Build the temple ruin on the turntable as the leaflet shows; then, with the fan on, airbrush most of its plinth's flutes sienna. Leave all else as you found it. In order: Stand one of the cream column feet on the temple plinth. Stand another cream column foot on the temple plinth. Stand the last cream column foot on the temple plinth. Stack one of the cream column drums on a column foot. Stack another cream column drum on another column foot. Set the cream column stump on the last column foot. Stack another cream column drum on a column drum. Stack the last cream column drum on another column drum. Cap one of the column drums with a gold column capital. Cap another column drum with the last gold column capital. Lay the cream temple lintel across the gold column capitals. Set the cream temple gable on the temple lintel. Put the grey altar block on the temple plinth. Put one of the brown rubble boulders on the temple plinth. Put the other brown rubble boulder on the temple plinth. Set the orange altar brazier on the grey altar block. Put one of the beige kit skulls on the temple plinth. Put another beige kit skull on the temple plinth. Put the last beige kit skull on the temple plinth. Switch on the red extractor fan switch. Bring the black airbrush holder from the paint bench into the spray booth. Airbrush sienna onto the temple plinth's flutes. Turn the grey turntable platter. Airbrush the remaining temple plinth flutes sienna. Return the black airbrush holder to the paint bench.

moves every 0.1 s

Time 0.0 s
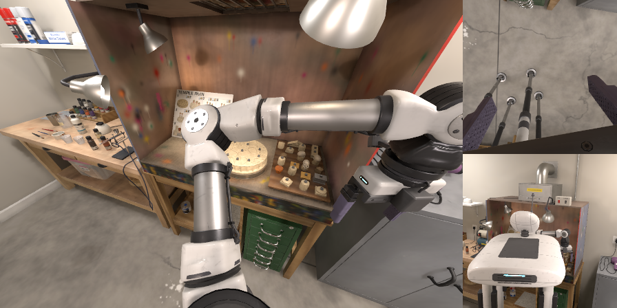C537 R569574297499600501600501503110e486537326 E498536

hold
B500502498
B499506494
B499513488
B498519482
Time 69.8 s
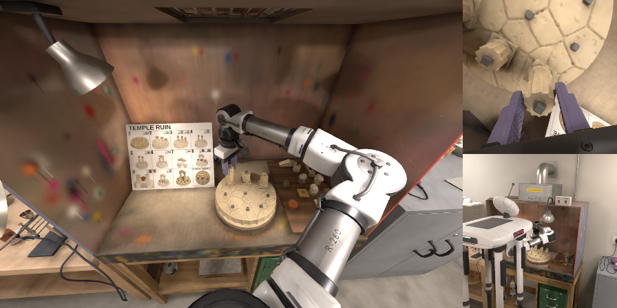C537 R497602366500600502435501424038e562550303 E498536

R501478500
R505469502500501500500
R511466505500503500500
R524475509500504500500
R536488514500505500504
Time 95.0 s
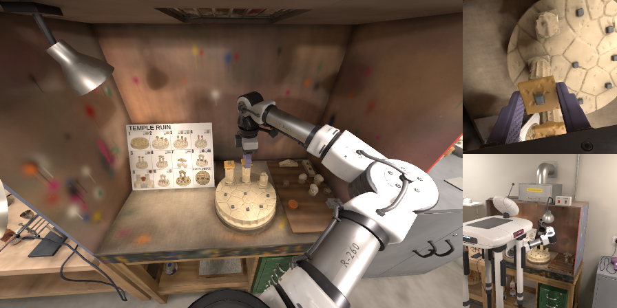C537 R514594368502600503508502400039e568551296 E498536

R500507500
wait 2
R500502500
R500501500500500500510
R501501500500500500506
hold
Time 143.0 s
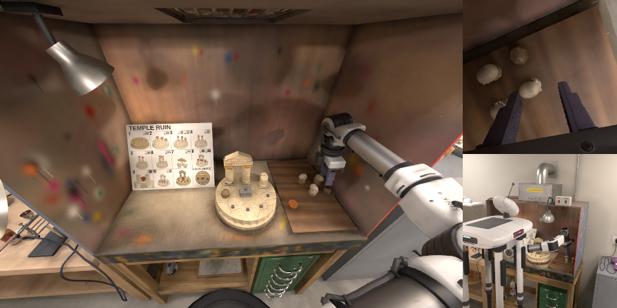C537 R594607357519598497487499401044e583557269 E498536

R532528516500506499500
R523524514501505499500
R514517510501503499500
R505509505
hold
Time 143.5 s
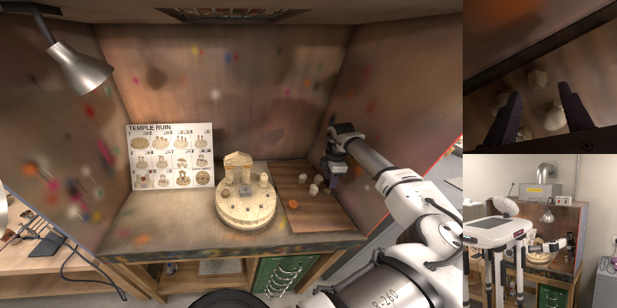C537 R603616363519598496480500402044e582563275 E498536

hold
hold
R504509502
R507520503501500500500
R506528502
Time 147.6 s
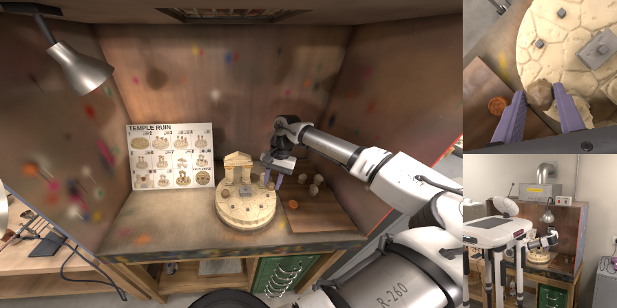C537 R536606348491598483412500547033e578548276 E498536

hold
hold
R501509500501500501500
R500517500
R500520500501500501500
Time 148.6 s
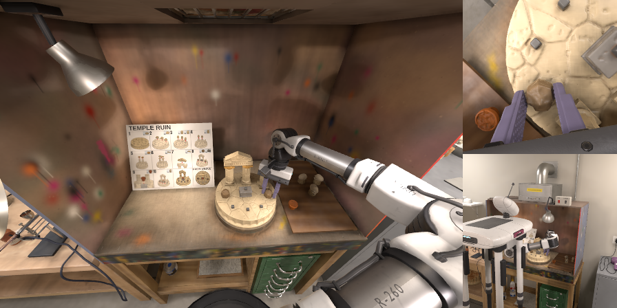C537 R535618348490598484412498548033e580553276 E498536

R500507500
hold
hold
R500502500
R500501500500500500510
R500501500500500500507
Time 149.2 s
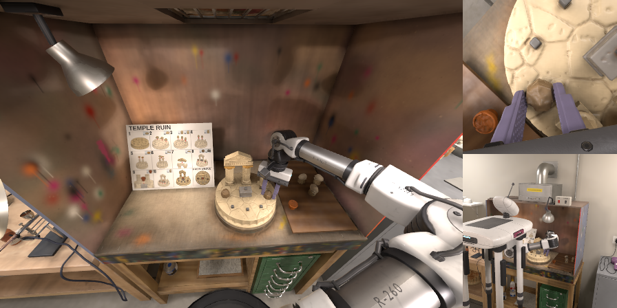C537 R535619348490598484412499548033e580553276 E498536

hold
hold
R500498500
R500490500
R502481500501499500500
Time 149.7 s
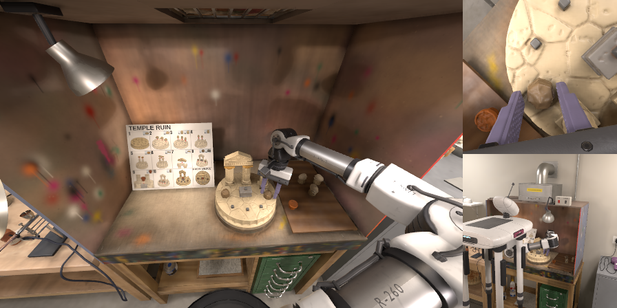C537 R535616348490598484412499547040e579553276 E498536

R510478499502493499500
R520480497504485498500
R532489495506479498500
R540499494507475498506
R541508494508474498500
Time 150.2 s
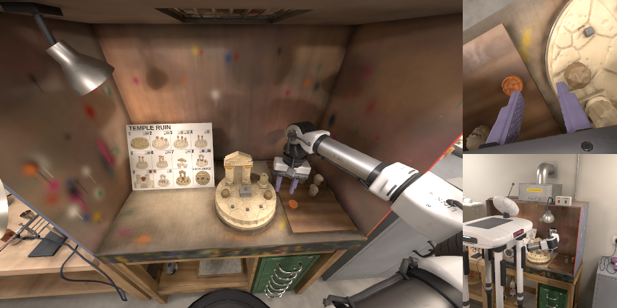C537 R550610346497600492401499514040e582551267 E498536

R537515495508476498500
R527516496506481499500
R516513498504487499500
R507507499
R502502500500498500500
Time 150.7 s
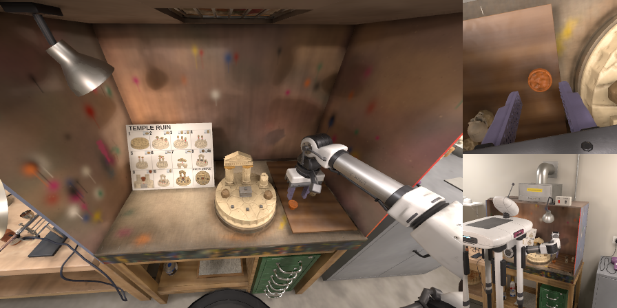C537 R561616344500600500401500489046e585558257 E498536

hold
hold
R499509501501501500500
R499518502502501499500
R500525502
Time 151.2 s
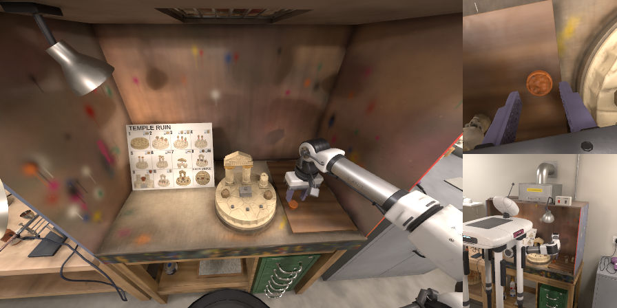C537 R561622345501600501401501489046e586560257 E498536

R500526501
R500521500
R500515499
R500507500
R500502500
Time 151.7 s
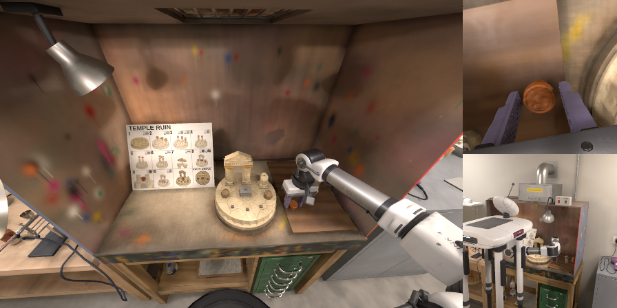C537 R561630345501600501401501489046e586564258 E498536

hold
R500500500500500500460
R500500500500500500460
R500500500500500500460
hold
R500500500500500500464
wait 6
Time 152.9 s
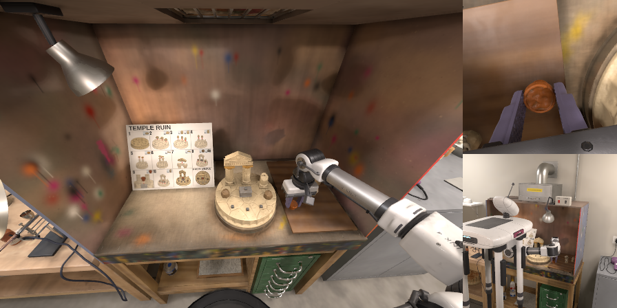C537 R561630345501600501401501489035e586564258 E498536

R499491500
R496480500
R488470501e497487504
R479464503e496486508
R470465504499501500500e494482513
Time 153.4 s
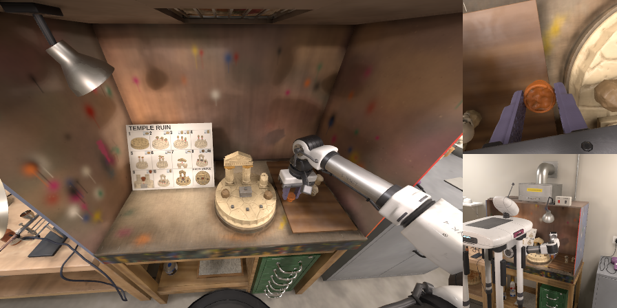C537 R554616345501600502401501489035e585559259 E498536

R463469504
R458473505499501501500
R457476505500502501500
R456479505
R455481505500501500500
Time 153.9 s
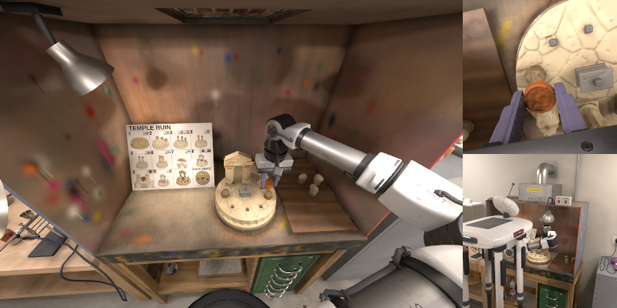C537 R531603348501600501400501492035e580549271 E498536

R455484505499501500500
R458488505
R468493504e491502523
R478496503500501501500e496512519
R489498501e499511511
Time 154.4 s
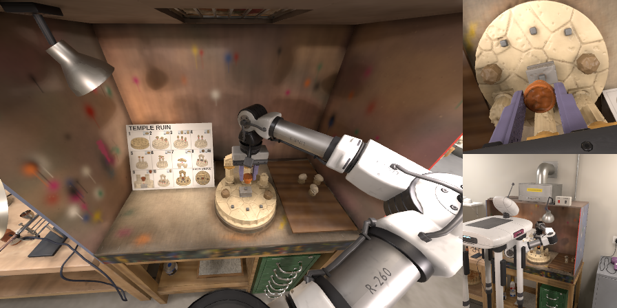C537 R513598350500600500400500493035e574547284 E498536

hold
hold
hold
R501508502500500499500
R501516504
R500519503
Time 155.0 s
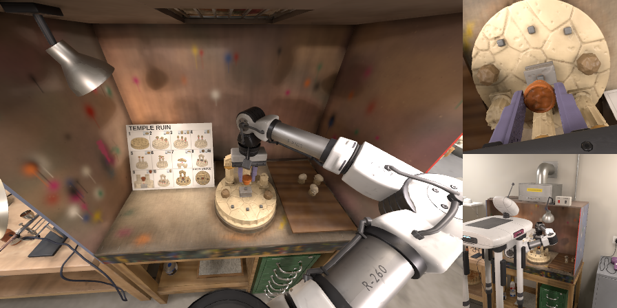C537 R513601351501600500400501493035e574549285 E498536

R500518502
R500514500
R499510499
R499510499500500499500
R500510500
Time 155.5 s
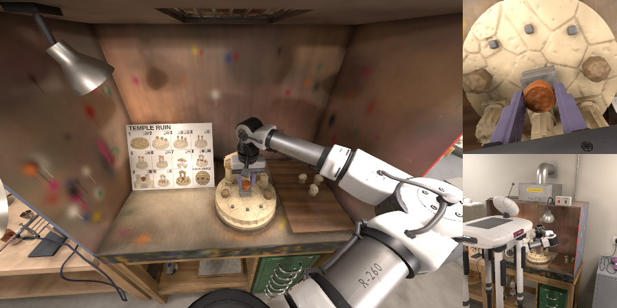C537 R513609351502600500400502493035e575552286 E498536

R500507500
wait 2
R500501500
R500501500500500500510
R500500500500500500507
hold
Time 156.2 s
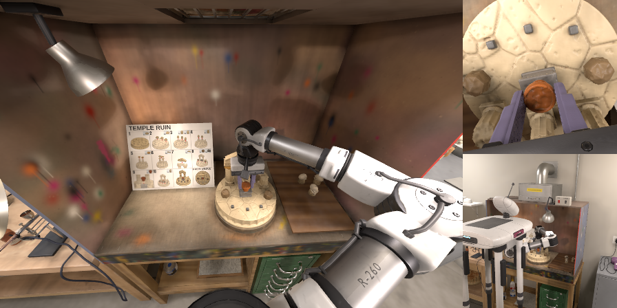C537 R513610351502600501400502493039e575553286 E498536

hold
R500499500
R501490500
R503480500
R511476501
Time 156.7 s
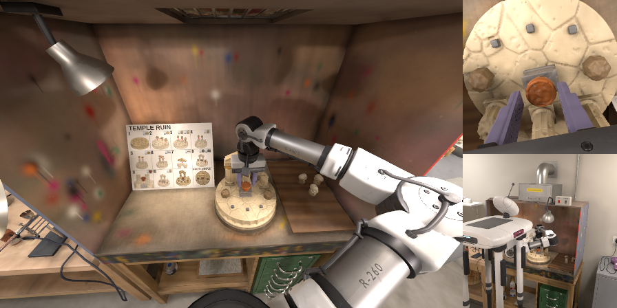C537 R514606351502600500400502493042e575551286 E498536

R521479503
R535489506
R545500507500500501500
R550508507
R551512507
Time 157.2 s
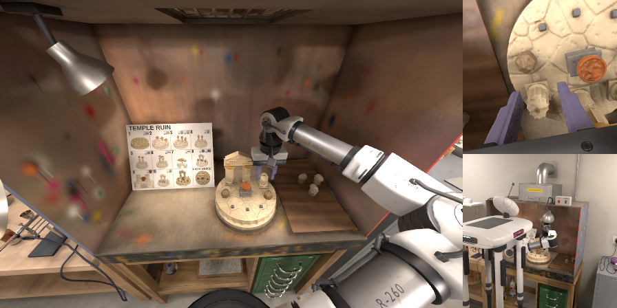C537 R533601354501600500400501493042e579552277 E498536

R551514507
R551515507500501500500
R550516507
R550516508
R550516508
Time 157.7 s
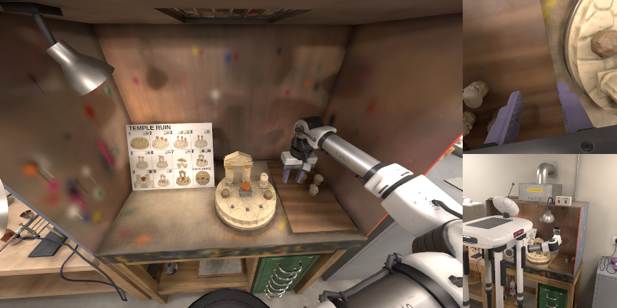C537 R561610358500600500400500494042e583559271 E498536

R549515507500500500500
R549514507
R546512506
R536508505
R523504504
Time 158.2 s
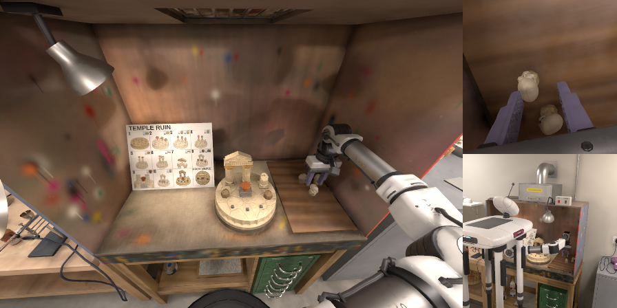C537 R586616361500600500400500494042e583564271 E498536

R511502502
hold
hold
hold
R501509503500501499497
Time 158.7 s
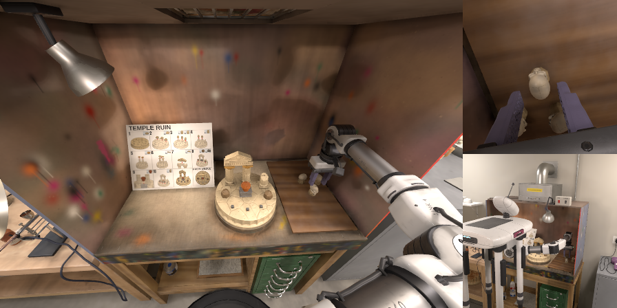C537 R589617362500600500400500494042e583564272 E498536

R501520505501501499497
R500528504
R500529501
R500524499
R500517499
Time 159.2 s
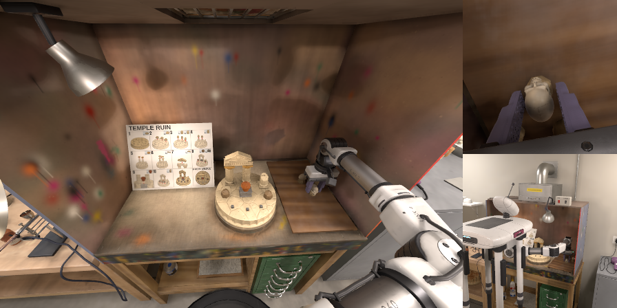C537 R589631363501600501400501495039e584571272 E498536

R500509500
hold
hold
R500500500500500500461
hold
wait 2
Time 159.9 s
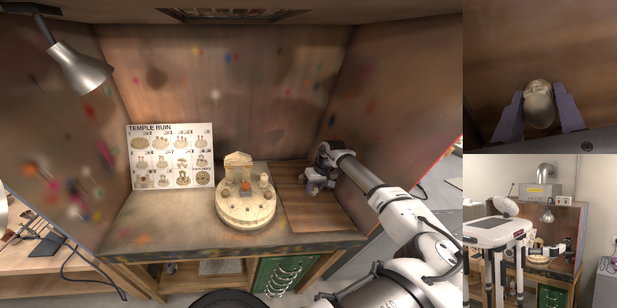C537 R589632363501600501400501495030e584572272 E498536

hold
hold
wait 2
R499488500e500499499
R496476499e500493498
R486466495e500484495
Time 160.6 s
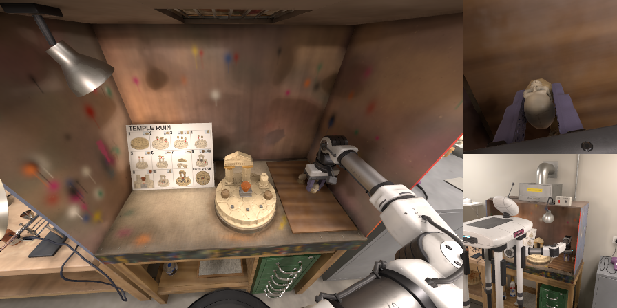C537 R588626363501600501400501495029e584571272 E498536

R475461491e499477494
R464464488e499478492
R457470486499499501500e499482492
R452477484e499485494
R450482483e499489495
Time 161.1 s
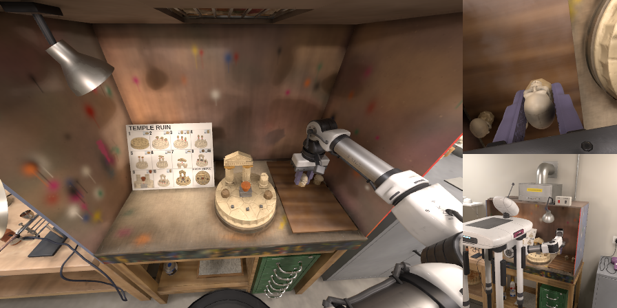C537 R568610356501600501400501494029e584560267 E498536

R449486483
R448488483
R447490483
R447493482
R447495482
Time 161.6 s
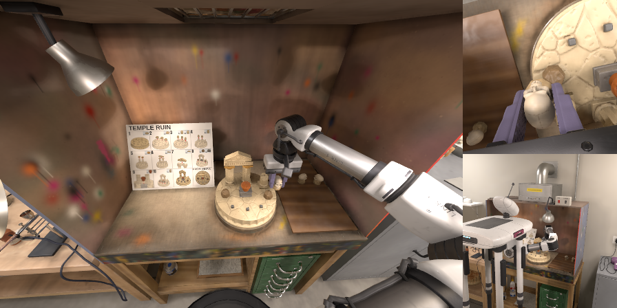C537 R537603346501600501400501494029e582554267 E498536

R447497483
R446499483499499501500
R447501482
R448504483
R452507484
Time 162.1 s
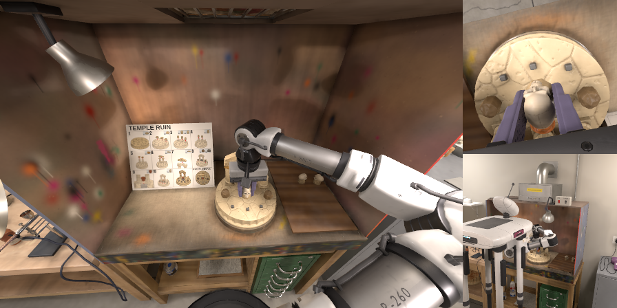C537 R509604337501600500400501493029e578549277 E498536

R463508488
R475507492
R487504496
hold
hold
hold
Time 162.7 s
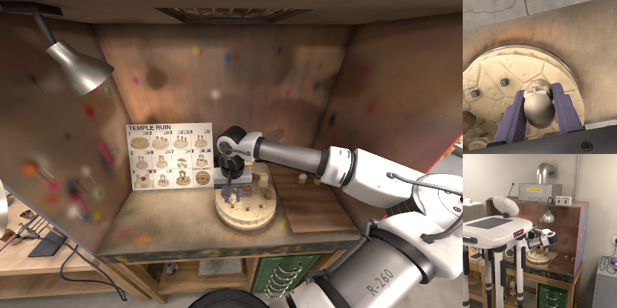C537 R500607333500600500400500493029e574547283 E498536

R501508504501498500500
R501516508501497500500
R500520508501497500500
R500520505
R500515502
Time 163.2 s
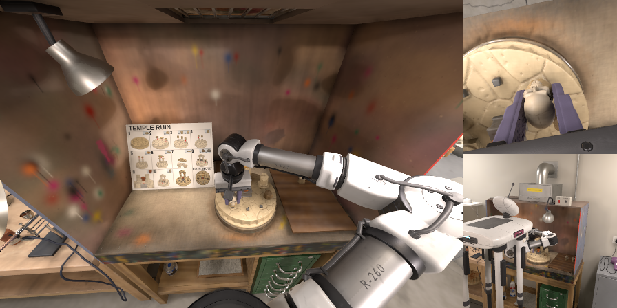C537 R500615336500600501401500490029e575551285 E498536

R500510500
R500510499
R500510499
R500507500
hold
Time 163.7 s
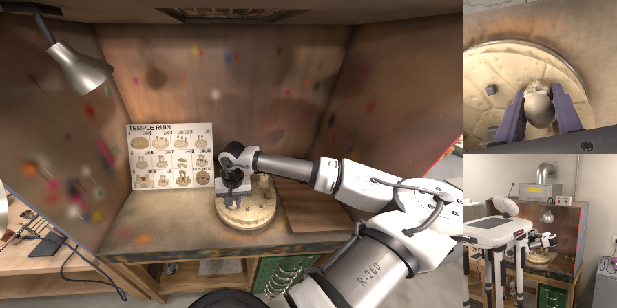C537 R500619336500600501401501490029e575553286 E498536

hold
R500502500500500500500
R500501500500500500510
R500501500500500500507
hold
hold
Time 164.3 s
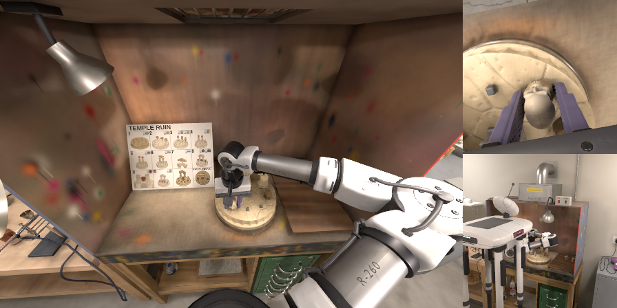C537 R500619336501600501401501490040e575552286 E498536

R500500500
hold
R500498500
R500489500
R500478501500499500500
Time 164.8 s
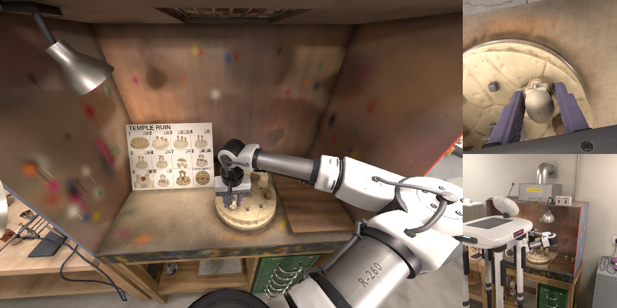C537 R500616336501600501401501490036e575552286 E498536

R502466502500495500500e501491494
R507459503500491500500e501493493
R518464509500484500500e504498490
R529475515500478500504
R539488521499474500500
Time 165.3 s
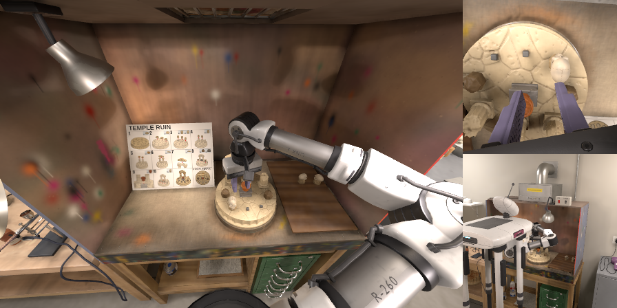C537 R509599341500600502408501462036e576550281 E498536

R545498524499472500500
R547506524500471500500
R547510524500471500500
R546512524500472500500
R546513525500472500500e502503497
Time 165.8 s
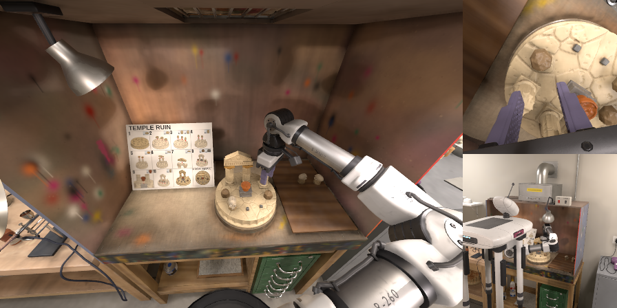C537 R535602354499600500440499420040e581561278 E498536

R546515524500472499500e501500498
R546515524501472499500e501508502
R546516524501471499500
R546516524500471499500
R545516524500472500500
